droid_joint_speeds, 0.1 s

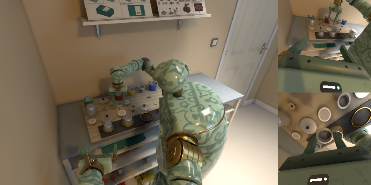R joints 112 58 -90 123 -119 117 -74, 415 -245 1023, 1 -1 -100, -99 -17 -1, 55. L joints 36 78 -22 128 -57 55 -69, 401 181 1089, 16 -94 -32, -98 -17 2, 110. Torso joints 280. Base. Camera 202 594 1637, 8 -84 -53, -100 -10 0

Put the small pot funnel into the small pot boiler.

[-0.25, -0.12, 0.16, 0.65, 0.01, -0.15, 0.85, 0.59, 0.01, -0.01, -0.01, -0.01, -0.01, 0.01, 0.00, 0.00, 0.000, 0.000, 0.000, 0.00]
